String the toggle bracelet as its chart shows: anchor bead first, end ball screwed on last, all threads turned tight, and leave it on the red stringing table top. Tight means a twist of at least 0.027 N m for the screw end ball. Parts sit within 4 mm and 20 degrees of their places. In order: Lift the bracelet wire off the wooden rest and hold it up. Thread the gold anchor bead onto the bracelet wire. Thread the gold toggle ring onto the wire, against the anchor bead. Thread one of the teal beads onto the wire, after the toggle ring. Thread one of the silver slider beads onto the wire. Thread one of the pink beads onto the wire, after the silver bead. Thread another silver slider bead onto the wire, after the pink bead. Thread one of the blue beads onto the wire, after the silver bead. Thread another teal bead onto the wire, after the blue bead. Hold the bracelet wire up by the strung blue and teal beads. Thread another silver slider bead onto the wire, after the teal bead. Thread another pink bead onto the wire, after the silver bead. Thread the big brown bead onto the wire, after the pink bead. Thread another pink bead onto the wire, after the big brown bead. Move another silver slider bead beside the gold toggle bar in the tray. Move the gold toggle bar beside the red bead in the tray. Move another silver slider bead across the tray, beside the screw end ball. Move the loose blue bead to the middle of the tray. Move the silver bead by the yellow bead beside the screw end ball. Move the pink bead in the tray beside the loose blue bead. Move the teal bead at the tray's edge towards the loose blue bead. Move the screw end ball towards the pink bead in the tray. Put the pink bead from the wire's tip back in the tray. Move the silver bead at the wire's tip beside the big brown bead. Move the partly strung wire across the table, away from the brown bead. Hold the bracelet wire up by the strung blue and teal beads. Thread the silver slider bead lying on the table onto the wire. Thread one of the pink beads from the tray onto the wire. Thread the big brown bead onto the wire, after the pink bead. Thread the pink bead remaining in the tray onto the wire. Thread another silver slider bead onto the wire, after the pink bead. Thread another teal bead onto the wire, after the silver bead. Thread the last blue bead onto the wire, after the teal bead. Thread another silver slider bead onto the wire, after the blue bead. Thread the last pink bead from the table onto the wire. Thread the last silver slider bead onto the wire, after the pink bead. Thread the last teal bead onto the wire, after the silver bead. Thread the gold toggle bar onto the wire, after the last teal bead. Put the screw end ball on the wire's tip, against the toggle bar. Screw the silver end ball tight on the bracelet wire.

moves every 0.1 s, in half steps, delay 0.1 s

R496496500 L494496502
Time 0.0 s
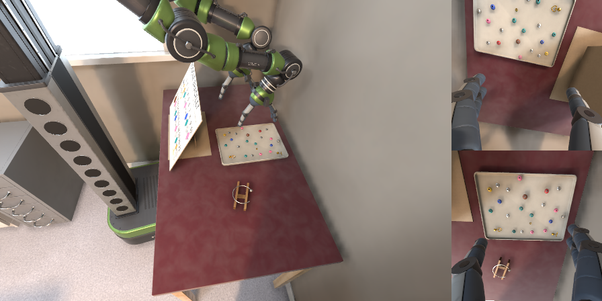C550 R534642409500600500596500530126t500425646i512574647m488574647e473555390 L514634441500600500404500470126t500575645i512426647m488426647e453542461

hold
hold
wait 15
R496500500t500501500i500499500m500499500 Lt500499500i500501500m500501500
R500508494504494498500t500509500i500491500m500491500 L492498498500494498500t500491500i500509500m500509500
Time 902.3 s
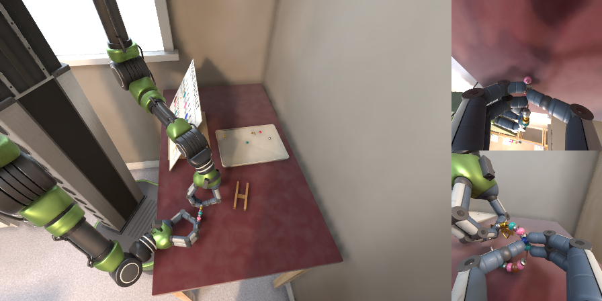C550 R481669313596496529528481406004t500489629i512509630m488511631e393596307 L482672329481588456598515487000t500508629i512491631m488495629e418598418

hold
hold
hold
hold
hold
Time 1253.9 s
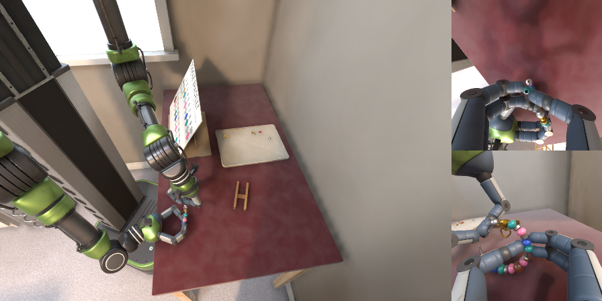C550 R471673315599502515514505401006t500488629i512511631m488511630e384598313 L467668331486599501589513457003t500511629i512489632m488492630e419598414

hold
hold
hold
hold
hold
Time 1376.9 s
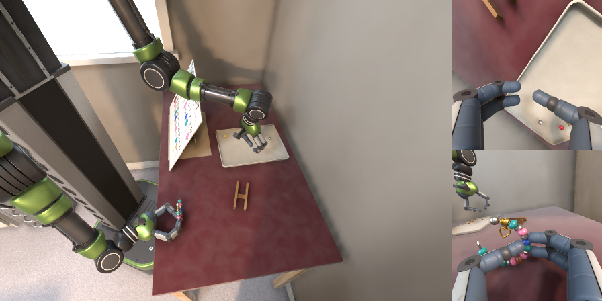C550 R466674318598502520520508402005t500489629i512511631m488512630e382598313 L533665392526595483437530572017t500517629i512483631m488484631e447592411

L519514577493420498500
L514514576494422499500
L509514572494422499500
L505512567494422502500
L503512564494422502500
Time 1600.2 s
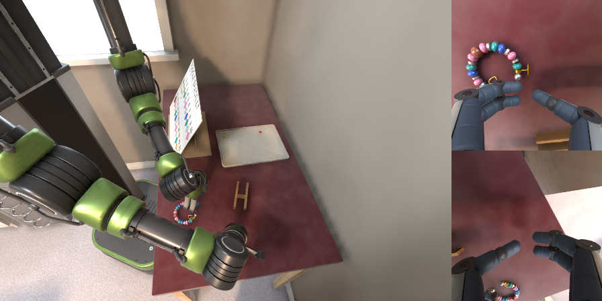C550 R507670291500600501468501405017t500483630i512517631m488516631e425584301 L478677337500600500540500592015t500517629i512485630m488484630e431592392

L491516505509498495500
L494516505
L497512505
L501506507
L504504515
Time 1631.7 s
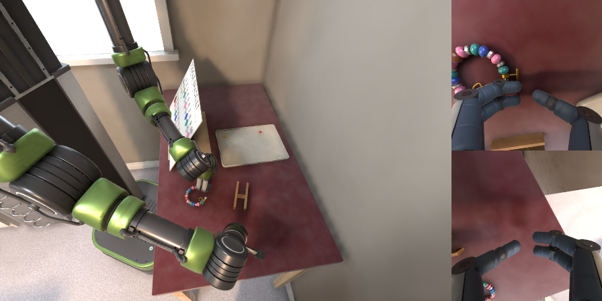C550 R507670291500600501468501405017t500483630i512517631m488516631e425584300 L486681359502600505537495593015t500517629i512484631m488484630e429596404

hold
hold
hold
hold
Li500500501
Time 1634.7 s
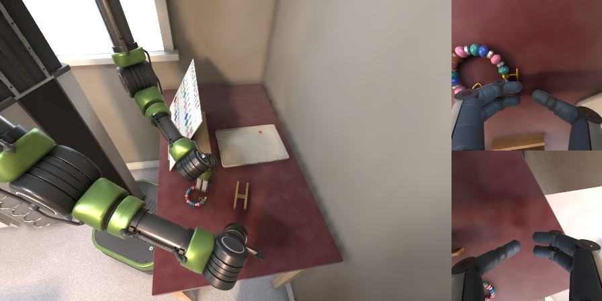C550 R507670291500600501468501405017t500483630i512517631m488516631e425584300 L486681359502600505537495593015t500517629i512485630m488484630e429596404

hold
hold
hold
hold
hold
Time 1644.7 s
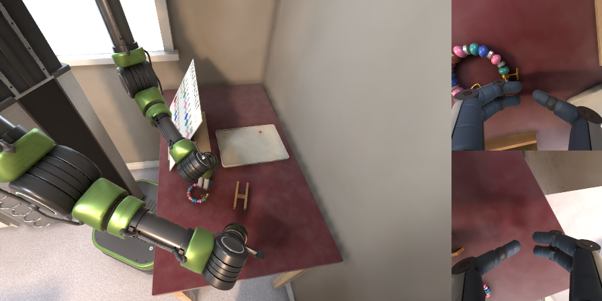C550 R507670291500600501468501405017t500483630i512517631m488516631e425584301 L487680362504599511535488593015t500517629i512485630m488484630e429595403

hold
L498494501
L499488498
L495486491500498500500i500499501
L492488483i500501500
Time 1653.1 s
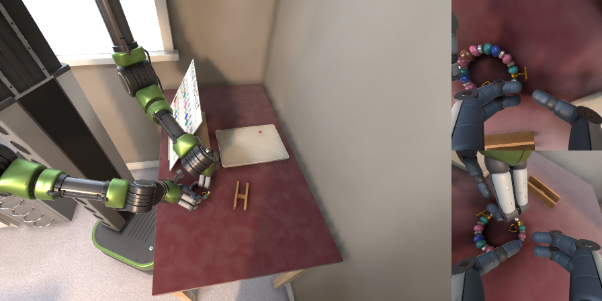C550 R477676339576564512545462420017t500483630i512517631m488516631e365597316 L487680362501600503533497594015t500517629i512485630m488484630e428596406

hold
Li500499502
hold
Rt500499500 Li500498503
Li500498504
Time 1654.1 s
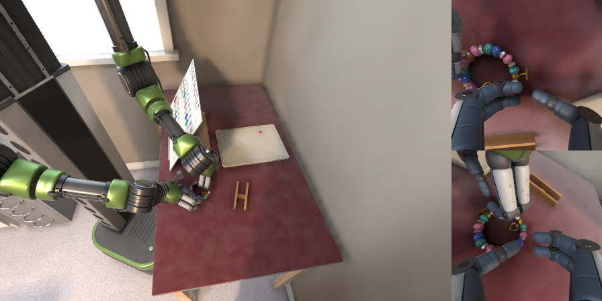C550 R477677339576564512545462420016t500483629i512517631m488516631e366597316 L487680362501600503533497595014t500517629i512486629m488484630e429596405

hold
Li500495505
hold
Li500495505
Rt500498502
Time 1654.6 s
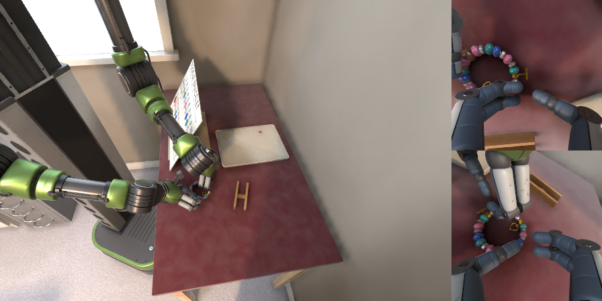C550 R477677339576564512545462420017t500483629i512517631m488516631e366597316 L487680362501600503533497594014t500517629i512486630m488484630e429596405

Li500494505
hold
R500502500
hold
Li500493506
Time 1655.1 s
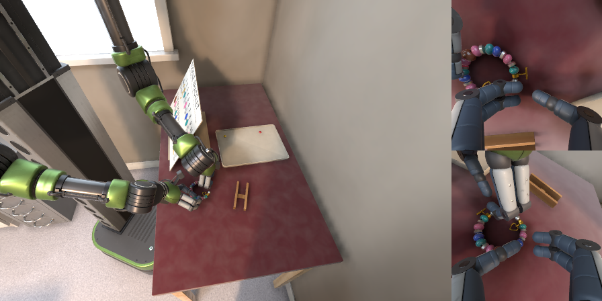C550 R477677339576564512545462420017t500483630i512517631m488516631e366597316 L487680362501600503533497594015t500517629i512486630m488484630e429596405

Rt500497501
hold
hold
Li500492506
hold
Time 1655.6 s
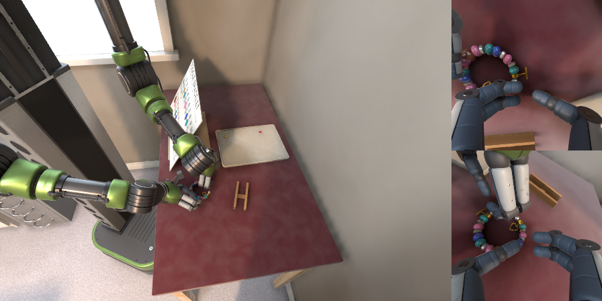C550 R477677339576564512545462419017t500482629i512517631m488516631e366597316 L487680362501600503533497594015t500517629i512485630m488484630e429596405

hold
hold
hold
hold
Li500491505
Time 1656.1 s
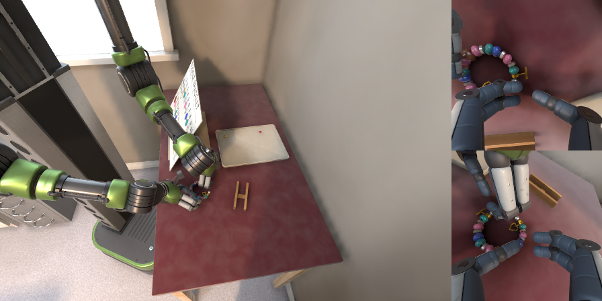C550 R477677339576564512545462419017t500482629i512517631m488516631e366597316 L487680362501600503533497594015t500517629i512485630m488484630e429596405

hold
hold
hold
Rt500498501 Li500491506
hold
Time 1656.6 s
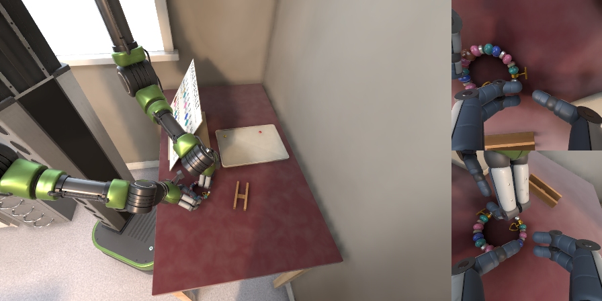C550 R477677339576564512545462419017t500482629i512517631m488516631e366597316 L487680362501600503533497594015t500517629i512485630m488484630e429596405

hold
hold
hold
hold
hold
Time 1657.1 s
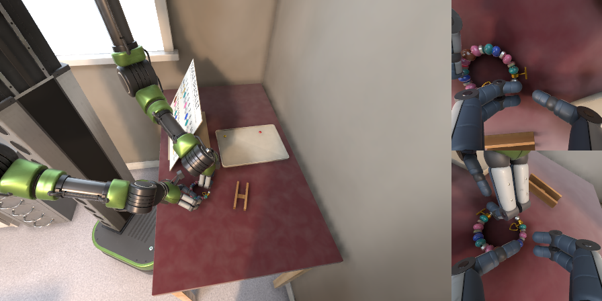C550 R477677339576564512545462419017t500482629i512517631m488516631e366597316 L487680362501600503533497594015t500517629i512485630m488484630e429596405

hold
hold
hold
Li500490506
hold
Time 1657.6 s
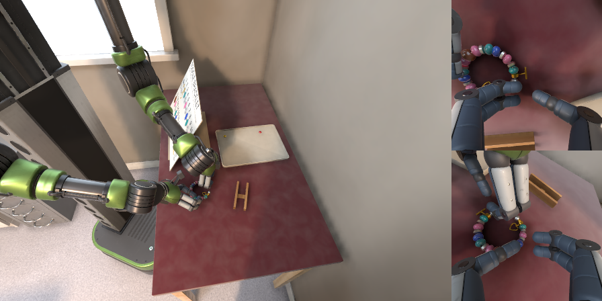C550 R477677339576564512545462419017t500482629i512517631m488516631e366597316 L487680362501600503533497594015t500517629i512485630m488484630e429596405

hold
hold
hold
hold
hold
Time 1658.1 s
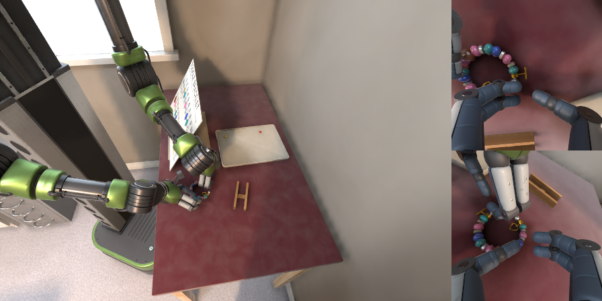C550 R477677339576564512545462419017t500482629i512517631m488516631e366597316 L487680362501600503533497594015t500517629i512484630m488484630e429596405

hold
hold
Rt500498502
hold
hold
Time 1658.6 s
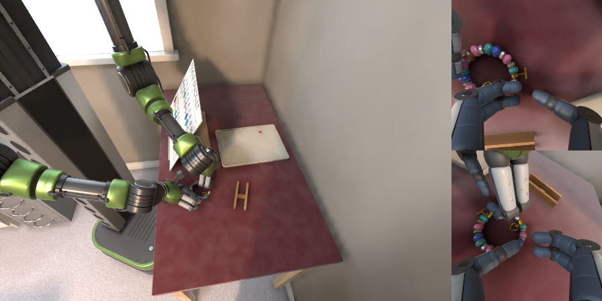C550 R477677339576564512545462419017t500482629i512517631m488516631e366597316 L487680362501600503533497594015t500517629i512484630m488484630e429596405

hold
Rt500498501
hold
hold
hold
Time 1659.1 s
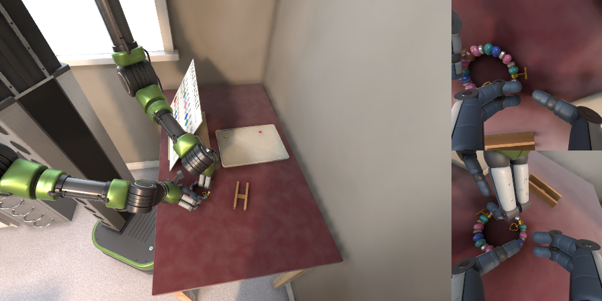C550 R477677339576564512545462419017t500483630i512517631m488516631e366597316 L487680362501600503533497594015t500517629i512484630m488484630e429596405

hold
R498502501 L500508503
R500500503
L499508506
hold
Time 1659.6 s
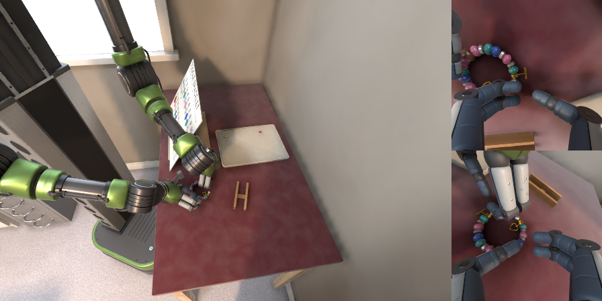C550 R477677339576564512545462419017t500483630i512517631m488516631e366597316 L487680362501600503533497594015t500517629i512484631m488484630e429596405

hold
Rt500498500 Li500492506
hold
Li500493506
hold
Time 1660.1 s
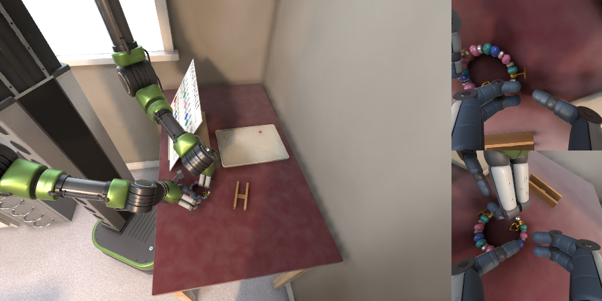C550 R477677339576564512545462420018t500482630i512517631m488516631e366597316 L488680362501600502533497594016t500517629i512483631m488484630e428596406

Li500494506
hold
Rt500500501
Li500494505
hold
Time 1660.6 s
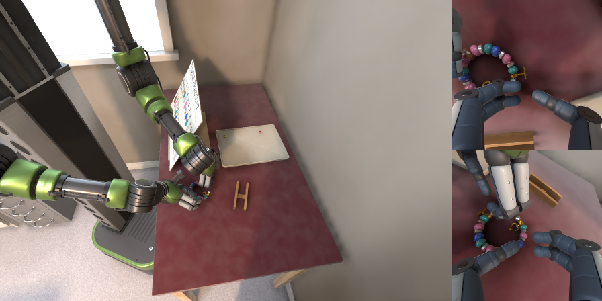C550 R477677339576564512545462420018t500481630i512517631m488516631e366597316 L488680362501600502533497594016t500517629i512484631m488484630e428596406

hold
hold
Li500495504
hold
Rt500499500
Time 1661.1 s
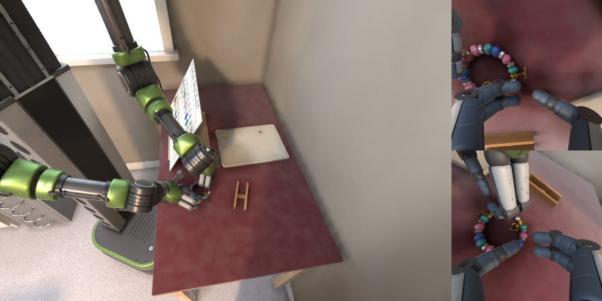C550 R477677339576564512545462420017t500482630i512517631m488516631e366597316 L488680362501600502533497594016t500517629i512484631m488484630e428596406

Rt500500499
hold
Li500495504
Rt500500501
Li500496504
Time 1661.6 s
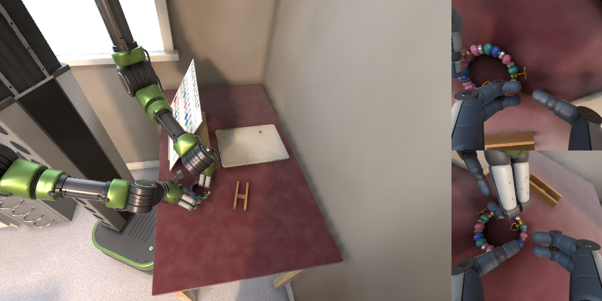C550 R477677339576564512545462420017t500482629i512517631m488516631e366597316 L488680362501600502533497594015t500517629i512484631m488484630e428596406

hold
hold
hold
Rt500499500
Li500496503
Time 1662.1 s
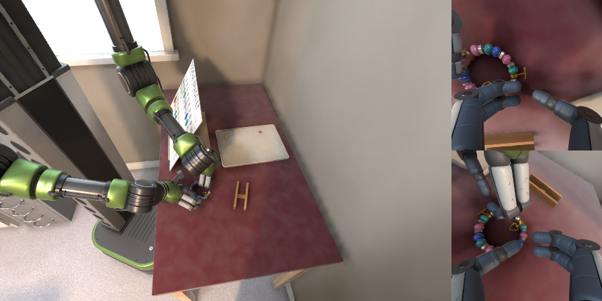C550 R477677339576564512545462420017t500483630i512517631m488516631e366597316 L488680362501600502533497594015t500517629i512484631m488484630e428596406

hold
hold
hold
Li500497504
hold
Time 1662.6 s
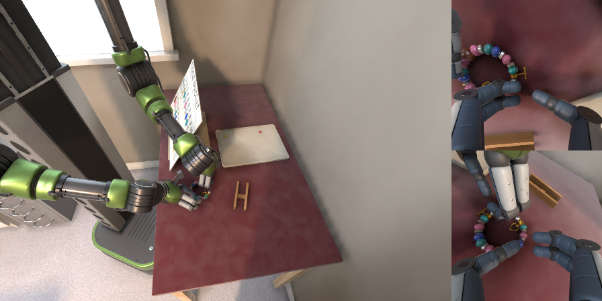C550 R477677339576564512545462420017t500482629i512517631m488516631e366597316 L488680362501600503533497594015t500517629i512484630m488484630e429596406

hold
hold
hold
hold
hold
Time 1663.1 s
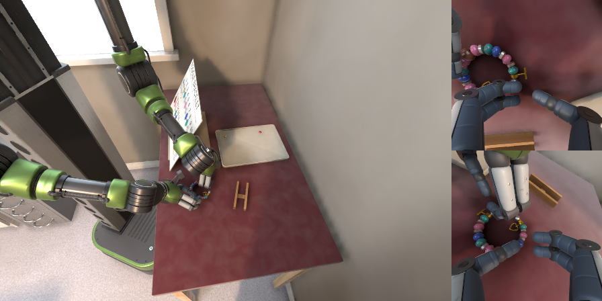C550 R477677339576564512545462420017t500482629i512517631m488516631e366597316 L488680362501600503533497594015t500517629i512485630m488484630e429596406

hold
hold
hold
hold
hold
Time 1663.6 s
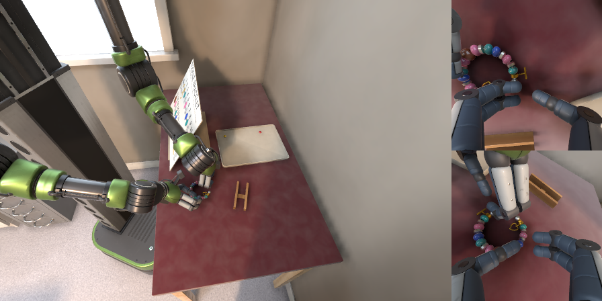C550 R477677339576564512545462420017t500482629i512517631m488516631e366597316 L488680362501600503533497594015t500517629i512485630m488484630e429596406

hold
hold
hold
hold
hold
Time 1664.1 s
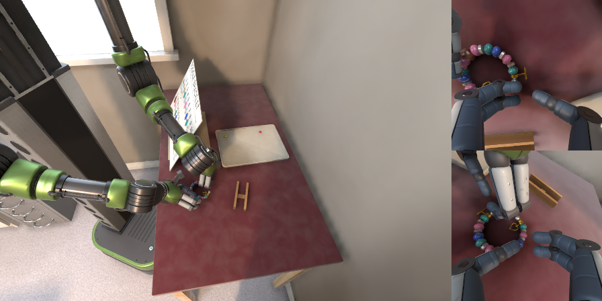C550 R477677339576564512545462420017t500482629i512517631m488516631e366597316 L488680362501600503533497594015t500517629i512485630m488484630e429596406

hold
hold
hold
hold
Li500495505
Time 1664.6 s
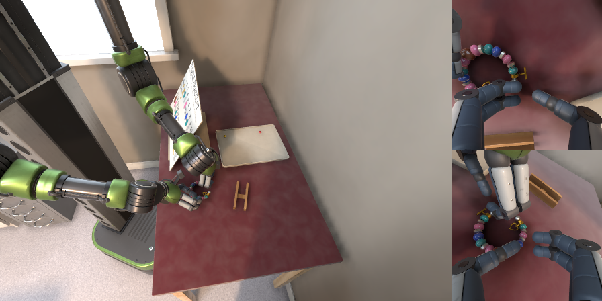C550 R477677339576564512545462420017t500482629i512517631m488516631e366597316 L488680362501600503533497594015t500517629i512485630m488484630e429596406

hold
Rt500500501
hold
hold
hold
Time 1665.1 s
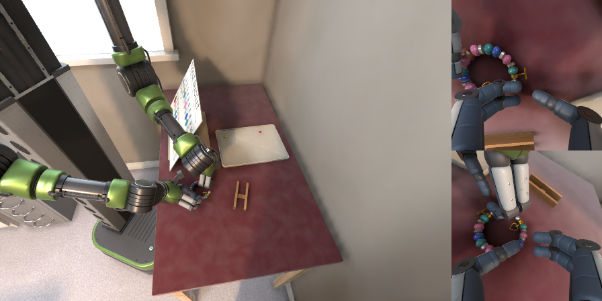C550 R477677339576564512545462420017t500483630i512517631m488516631e366597316 L488680362501600503533497594015t500517629i512485631m488484630e429596406

Rt500499500
hold
hold
hold
hold
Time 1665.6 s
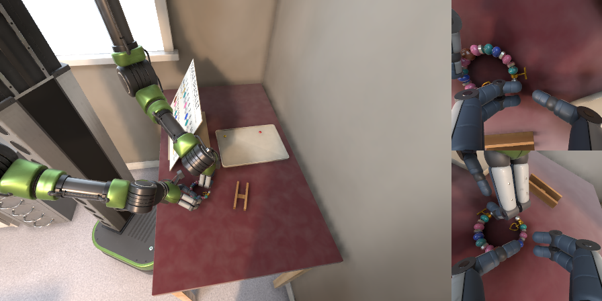C550 R477677339576564512545462420017t500482630i512517631m488516631e366597316 L488680362501600503533497594015t500517629i512485631m488484630e429596406

hold
hold
hold
Rt500500499
hold
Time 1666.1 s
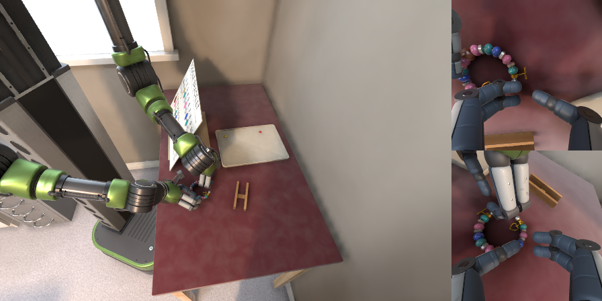C550 R477677339576564512545462420017t500482630i512517631m488516631e366597316 L488680362501600503533497594015t500517629i512485631m488484630e429596406

hold
hold
Rt500500501
hold
hold
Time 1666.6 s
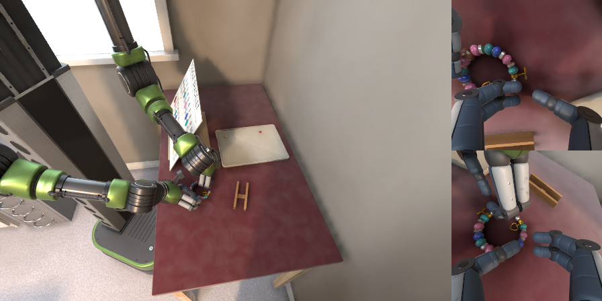C550 R477677339576564512545462420017t500483629i512517631m488516631e366597316 L488680362501600503533497594015t500517629i512485631m488484630e429596406

hold
hold
hold
hold
Rt500499500
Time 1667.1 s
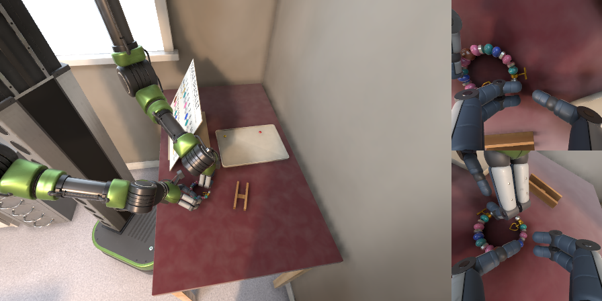C550 R477677339576564512545462420017t500483630i512517631m488516631e366597316 L488680362501600503533497594015t500517629i512485631m488484630e429596406

hold
hold
hold
hold
hold
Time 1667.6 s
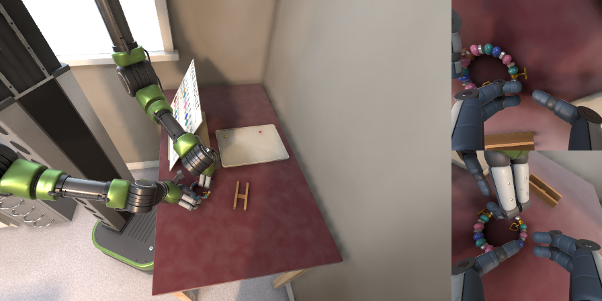C550 R477677339576564512545462420017t500482629i512517631m488516631e366597316 L488680362501600503533497594015t500517629i512485631m488484630e429596406

Li500494504
hold
hold
hold
hold
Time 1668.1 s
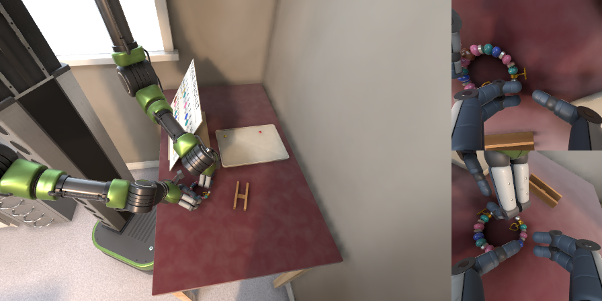C550 R477677339576564512545462420017t500482629i512517631m488516631e366597316 L488680362501600503533497594015t500517629i512484630m488484630e429596406

hold
hold
hold
Li500495505
hold
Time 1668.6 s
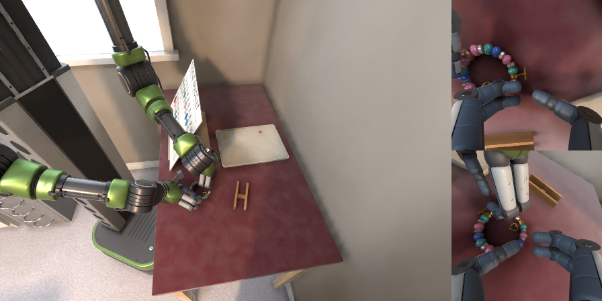C550 R477677339576564512545462420017t500482629i512517631m488516631e366597316 L488680362501600503533497594015t500517629i512484630m488484630e429596406

hold
Rt500500501
hold
hold
hold
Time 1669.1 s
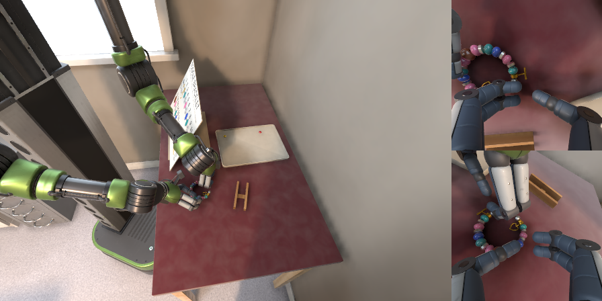C550 R477677339576564512545462420017t500483630i512517631m488516631e366597316 L488680362501600503533497594015t500517629i512484631m488484630e429596406

hold
hold
Rt500499500
hold
hold
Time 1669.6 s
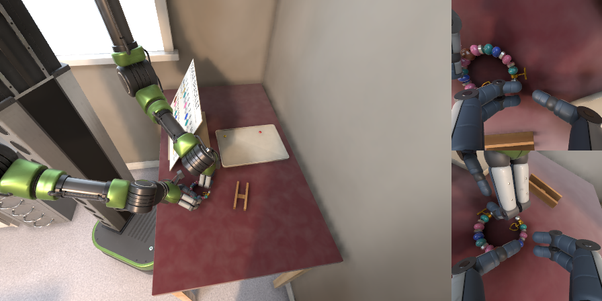C550 R477677339576564512545462420017t500483630i512517631m488516631e366597316 L488680362501600503533497594015t500517629i512484631m488484630e429596406

hold
hold
hold
L499508506
Rt500499500
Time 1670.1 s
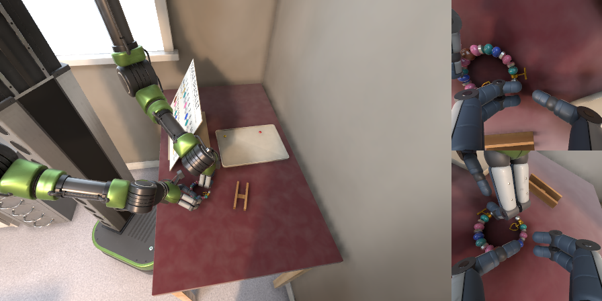C550 R477677339576564512545462420017t500482630i512517631m488516631e366597316 L488680362501600503533497594015t500517629i512484631m488484630e429596406

L501508507
R500498503
hold
L499510506
hold
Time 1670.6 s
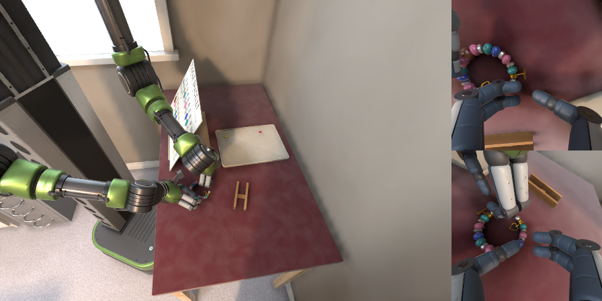C550 R477677340576564512545462420018t500482629i512517631m488516631e366597316 L488680363501600503533497594015t500517629i512484631m488484630e428596406

L499508506
hold
Rt500501500 Li500496504
L498508504
hold
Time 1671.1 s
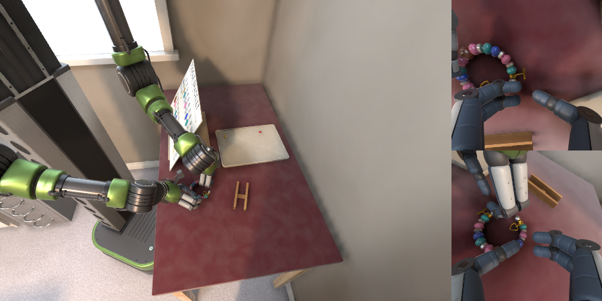C550 R477677340576564512545462420018t500482629i512517631m488516631e366597316 L488680363501600502533497594015t500517629i512484631m488484630e428596406

hold
hold
Li500496503
hold
hold
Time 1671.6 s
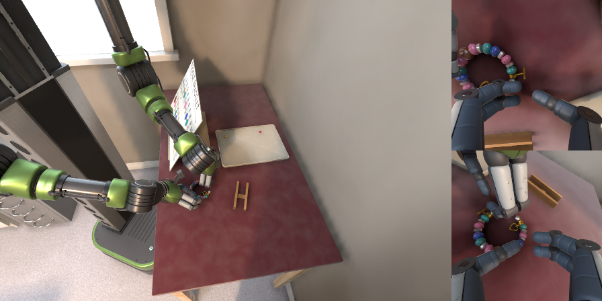C550 R477677340576564512545462420017t500483629i512517631m488516631e366597316 L488680363501600502533497594015t500517629i512484631m488484630e428596406

hold
hold
hold
hold
Li500497503
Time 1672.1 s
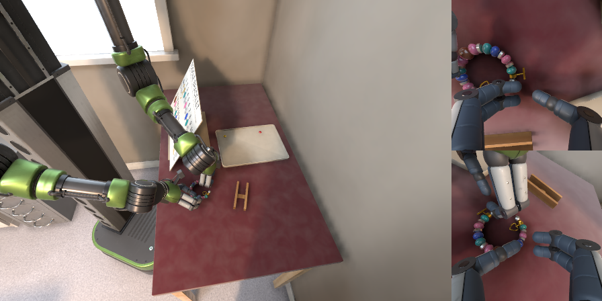C550 R477677340576564512545462420017t500483629i512517631m488516631e366597316 L488680363501600503533497595015t500517629i512484631m488484630e428596406

hold
hold
hold
hold
hold
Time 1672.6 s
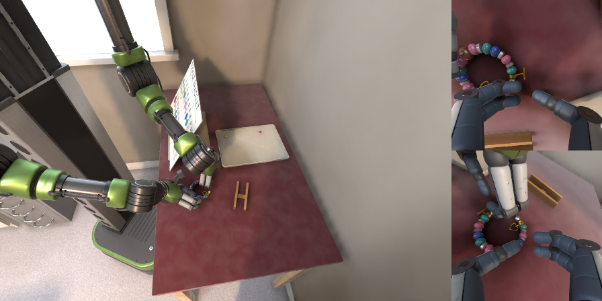C550 R477677340576564512545462420017t500483629i512517631m488516631e366597316 L488680363501600503533497595015t500517629i512484631m488484630e428596406

hold
hold
hold
hold
hold
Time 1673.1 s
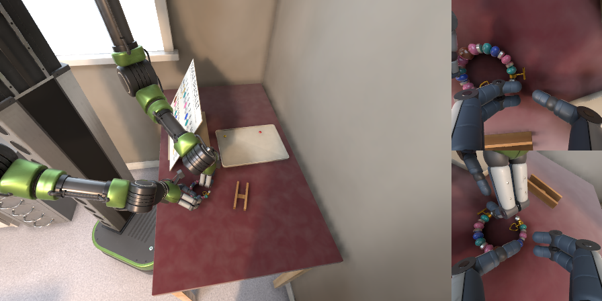C550 R477677340576564512545462420017t500483629i512517631m488516631e366597316 L488680363501600503533497595015t500517629i512484631m488484630e428596406

hold
hold
hold
Li500498503
hold
